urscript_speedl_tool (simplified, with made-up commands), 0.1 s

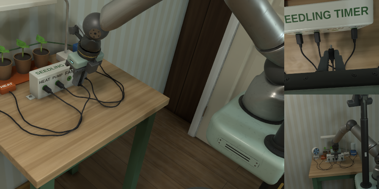R -115 541 825, -20 97 17, 64 0 77, 13. Camera 1390, 10 56 82, 98 -18 0

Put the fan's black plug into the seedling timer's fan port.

speedl(in_tool([0.047, 0.038, 0.079, 0.00, 0.00, 0.00]), a=5)
rq_move(255)
